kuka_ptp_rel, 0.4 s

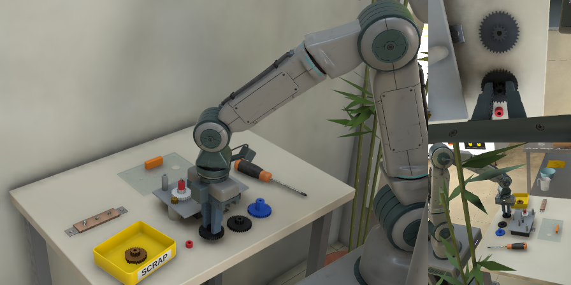R joints -58 11 -13 122 4 48 130, 327 283 884, -1 0 -100, -100 -5 1, 16. Torso joints 398. Camera -422 875 1617, 68 -54 -49, -61 -79 2

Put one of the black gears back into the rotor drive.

PTP_REL {A1 0.83, A2 -5.12, A3 -0.31, A4 -7.31, A5 -1.75, A6 12.29, A7 0.19}
GRIP(0.0)
